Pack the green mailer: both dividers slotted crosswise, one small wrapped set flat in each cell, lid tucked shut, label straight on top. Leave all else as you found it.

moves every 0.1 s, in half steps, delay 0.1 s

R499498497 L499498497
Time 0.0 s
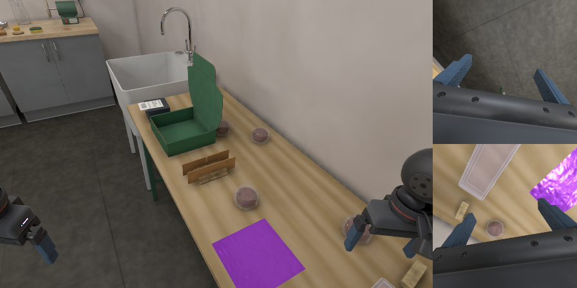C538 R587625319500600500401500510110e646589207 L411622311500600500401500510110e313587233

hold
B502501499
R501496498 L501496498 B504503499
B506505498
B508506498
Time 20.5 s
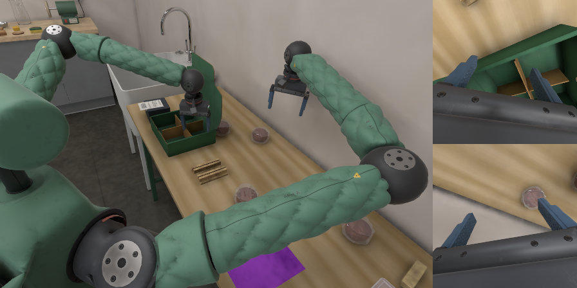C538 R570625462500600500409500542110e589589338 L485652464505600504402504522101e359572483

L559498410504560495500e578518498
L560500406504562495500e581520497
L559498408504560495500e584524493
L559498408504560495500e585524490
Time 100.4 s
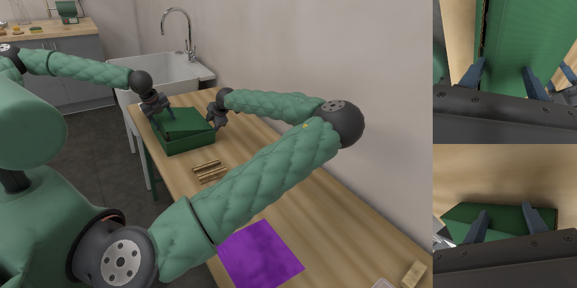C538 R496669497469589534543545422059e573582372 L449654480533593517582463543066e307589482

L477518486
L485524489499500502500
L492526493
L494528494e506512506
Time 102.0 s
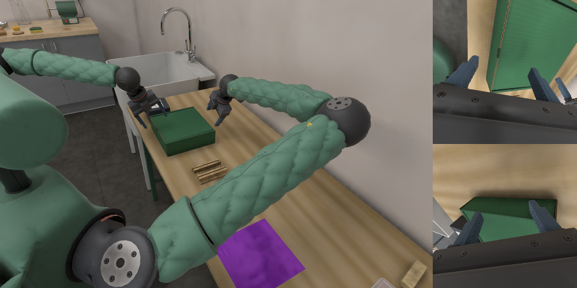C538 R499654498469589534543545422081e573578369 L438647476533593517582462543088e296589477

R497402501 L427494571517502466500e376580447
R497406501500500500506 L429508576517504466500e384586444
R500422500 L431512577518504464493e389584435
R503438499 L431512577519504462500e397576427
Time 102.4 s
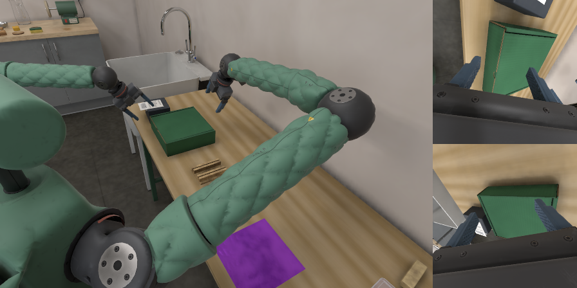C538 R499634498469589534543545422100e572571366 L423647492555579526571439535075e271602466

R501466496 L432510573518504464493
L432508573518502464500
R503498497 L430508574518502464493
L431508570516504463500
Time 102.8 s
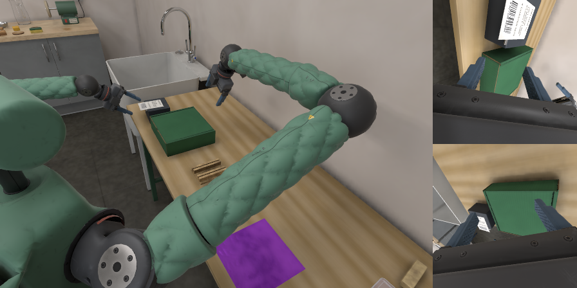C538 R499628498469589534543545422100e571569365 L409650508574558534552418524061e251617449

L441506561514502469493
L453504548512500476500
L478500522508500488493
L494498506504500495500
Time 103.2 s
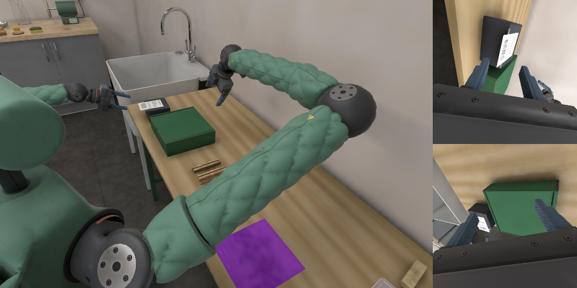C538 R499628498469589534543545422100e571569365 L397651520585538537535408516047e241625437

L501496496501500498493
hold
L501496496500500500493
hold
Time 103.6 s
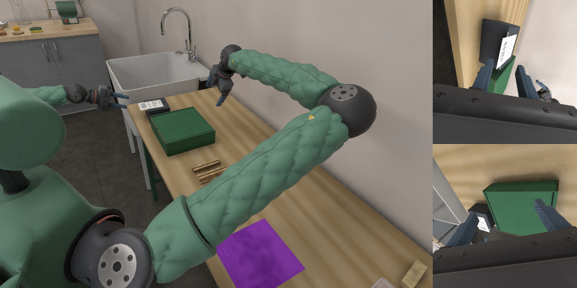C538 R499628498469589534543545422100e571569365 L396651520585537537534407515033e240626436

R501496496 L501496496499500502497
R504496495
hold
hold
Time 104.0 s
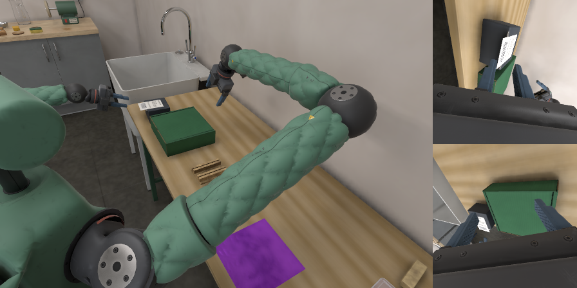C538 R500628498469589534543545422100e571569365 L396651520585538537534407515030e240625436

hold
L522516505
L540534513e538492550
L551536517e546490559
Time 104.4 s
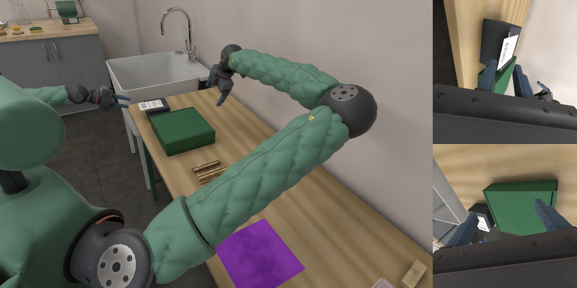C538 R500628498469589534543545422100e571569364 L399654521585538537534407515030e241625438

L549526518e542488553
L546512515
L538502512
R501496496 L523498507
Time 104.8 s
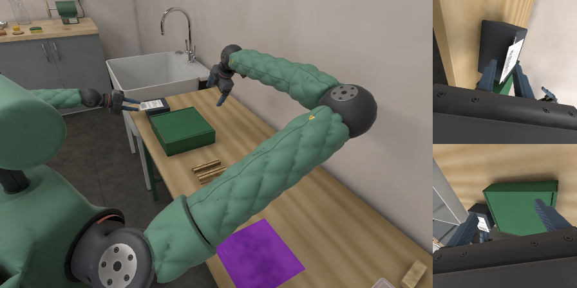C538 R500628498469589534543545422100e571569365 L409659525585538537534407515030e249623448

hold
L501496496
L501496496500500500493
hold
hold
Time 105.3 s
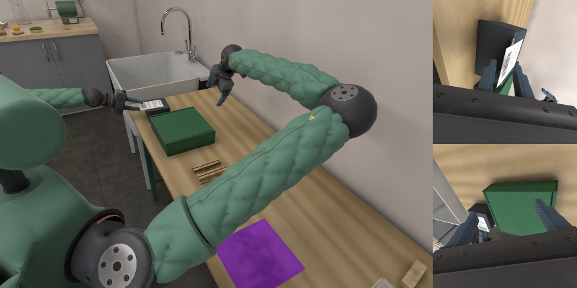C538 R500628498469589534543545422100e571569364 L411659526585538537534407515030e251623450

L501496496500500500493
L501496496500500500493
L501496496502500501493
L501496496502500501494
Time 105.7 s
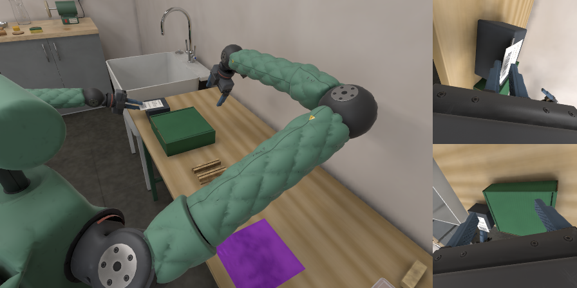C538 R500628498469589534543545422100e571569364 L411659526585538537534407515016e251623450

L501496496500500500495
L501498496500500500497
L501498498500500500497
hold
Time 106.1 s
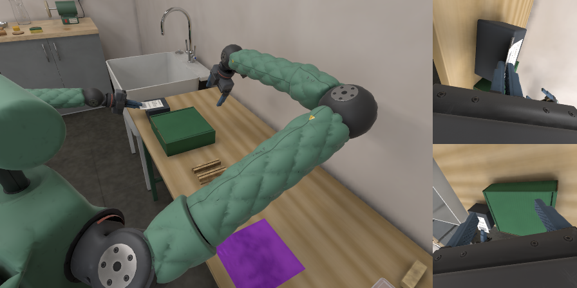C538 R500628498469589534543545422100e571569364 L411659526585538537534407515004e251623450

hold
L501504498499500502500
hold
hold
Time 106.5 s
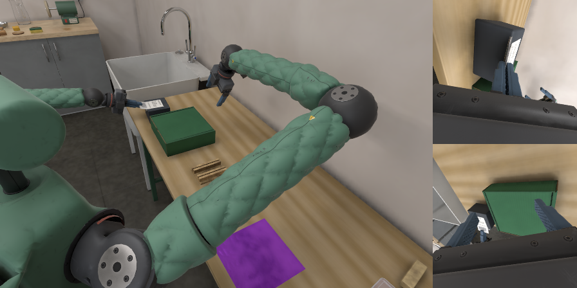C538 R500628498469589534543545422100e571569365 L411658526586536537533407514002e251623450

L501484498
L499462497
L494442494498500508500
L493428489497500510500
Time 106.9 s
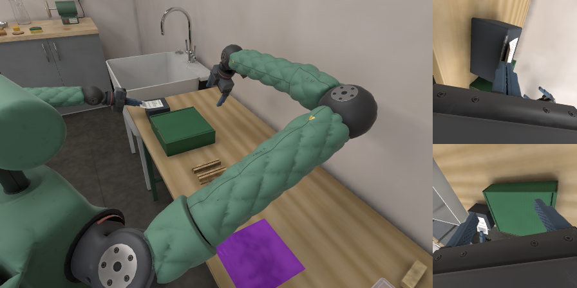C538 R500628498469589534543545422100e571569365 L411655526585537537534407515000e251622450

L507420479494500513500e515468513
L525426468493498515500
L542450461
L554478456499498504500
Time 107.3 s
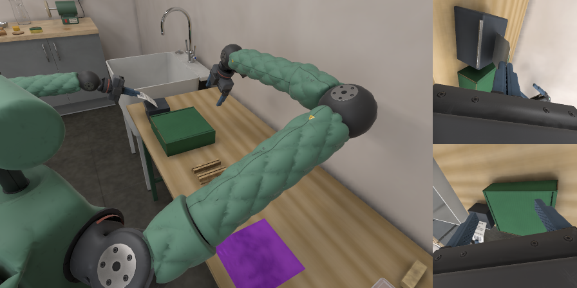C538 R500628498469589534543545422100e571569364 L412640522582545536541411518000e252617451

L566496452499498502500
L579498444500496500500
L585500437e564478554
L585502437500496500500
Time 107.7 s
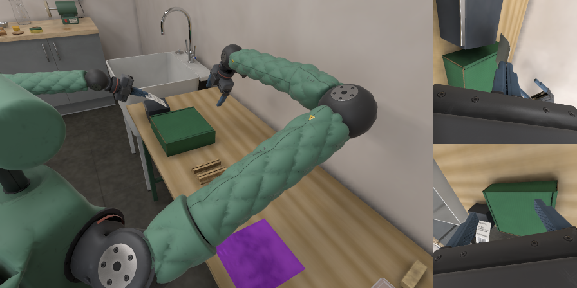C538 R500628498469589534543545422100e571569365 L425638513580547537543412520000e260613458

L587500438
L587502438500496500500
L582502440
L580502440500496500500
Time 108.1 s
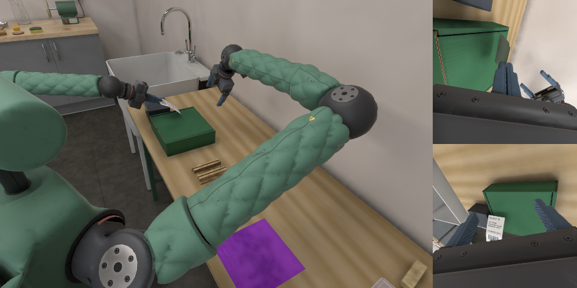C538 R500628498469589534543545422100e571569364 L444639500579547539542412521000e274610470

L569500449e583494548
L553500460
L531498476
hold
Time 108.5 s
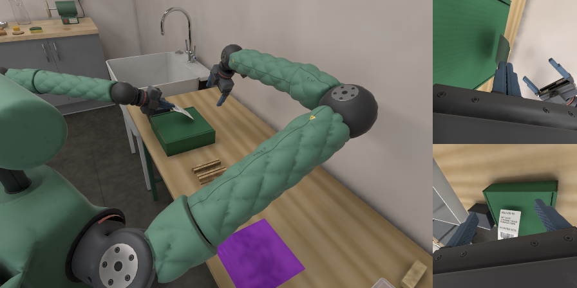C538 R500628498469589534543545422100e571569365 L458640490578547541542412522000e290609479

L499498497
hold
hold
hold
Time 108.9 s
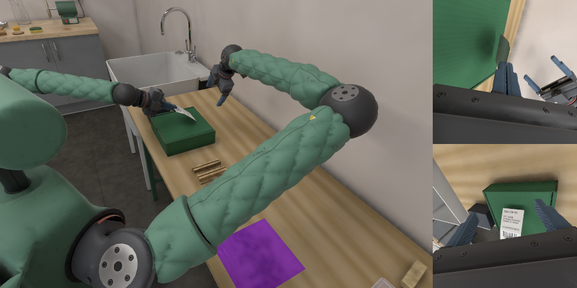C538 R500628498469589534543545422100e571569364 L459640489578547540542412522000e291609480

L501512498500498500500
L499528496
L494538494
L488536492
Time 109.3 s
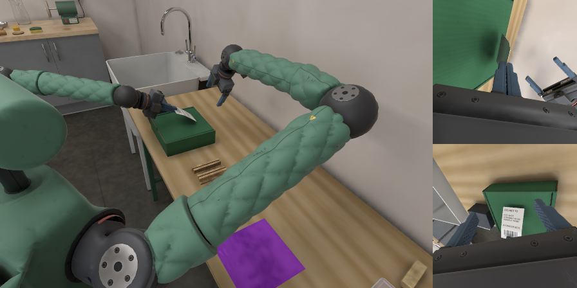C538 R500628498469589534543545422100e571569364 L459643489578547541542412522000e291611480

L484534491
L485532489
L489534490
L492532491e497520501
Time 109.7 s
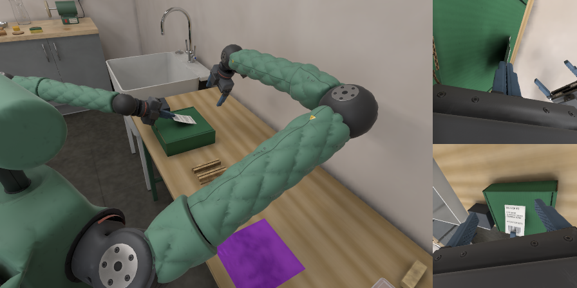C538 R500628498469589534543545422100e571569364 L456651487578547541541412522000e289617479

L496520494e499510502
hold
hold
hold
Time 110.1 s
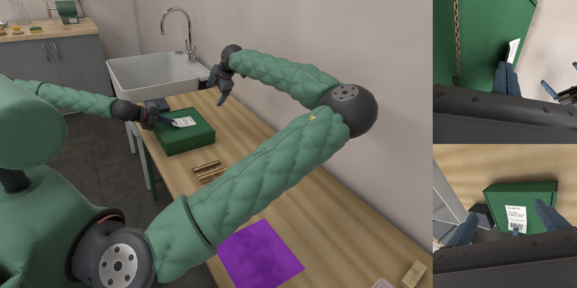C538 R500628498469589534543545422100e571569364 L455656487578547541541412522000e288619479

hold
L499496497502500501510
hold
L499498497500500500500
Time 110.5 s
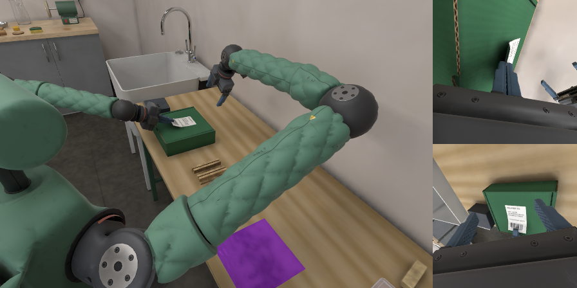C538 R500628498469589534543545422100e571569364 L455656487578547541541412522000e288619479

L501498498
L497496497
L483494488
L468492481498500506510
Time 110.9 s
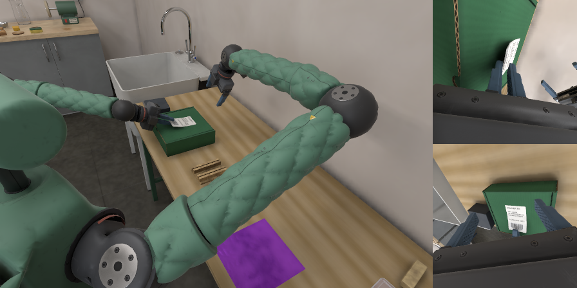C538 R500628498469589534543545422100e571569364 L455656487578547541541412522010e287619479

L476484484489500520500
L492476493482500536500
L508476501476500547515
L523488507471500556500
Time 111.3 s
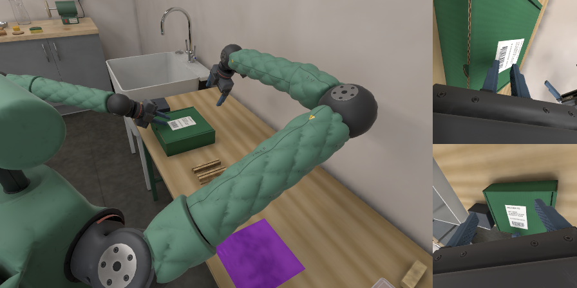C538 R500628498469589534543545422100e571569364 L450653484571559538552419528020e287610477

L534498513468500561517
L541504517463500568500
L543508518463500568512e665438534
L541510515467500563500
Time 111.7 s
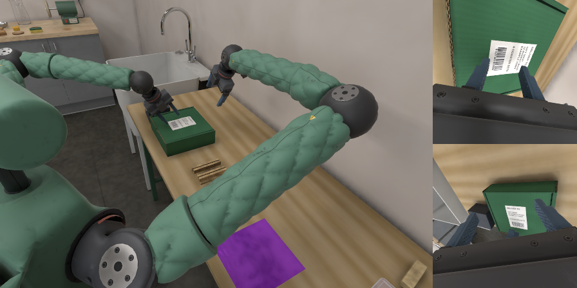C538 R500628498469589534543545422100e571569365 L456653488538590520580457542052e310591484

L536510514472500554500
L521516507483500532500
L508520502493500515500
L498524499
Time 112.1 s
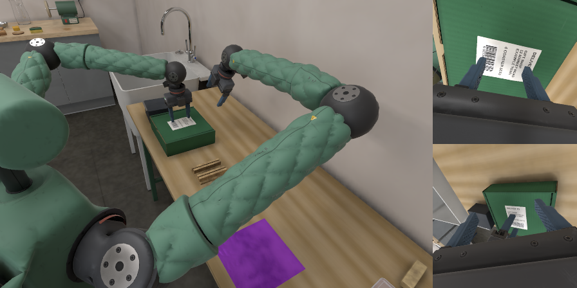C538 R500628498469589534543545422100e571569364 L464656491502600501588498547064e337585488

L496522499e513516506
L498514499e513510504
L498504499
hold
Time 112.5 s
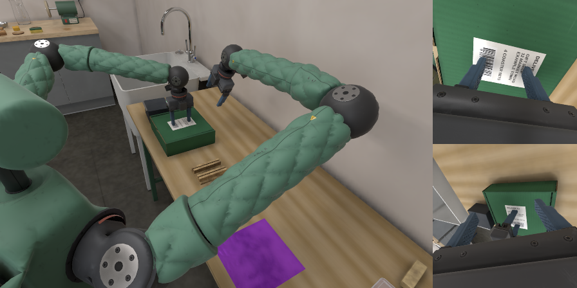C538 R500628498469589534543545422100e571569364 L464660491500600500589500547064e339586488

hold
L498476499
L495450503500500500506
L485428514e492482493
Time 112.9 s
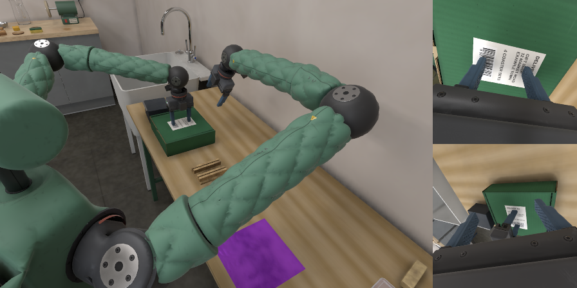C538 R500628498469589534543545422100e571569364 L464659491500600500589500547064e338586488

L470424528500500500515e480482491
L454430546e467490491
L442446557500500500508e460500493
L439456566e460502493
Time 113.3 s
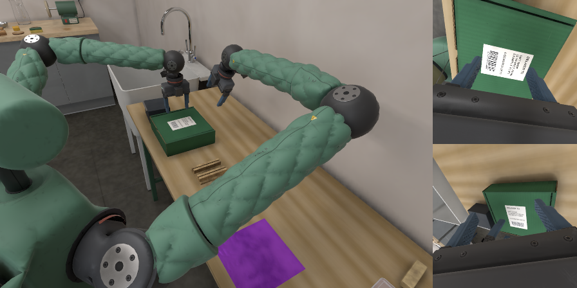C538 R500628498469589534543545422100e571569364 L458645497500600500589500547079e332581486

L437458566500500500508
L440458563
L441458559500500500505
L450464551e480502496
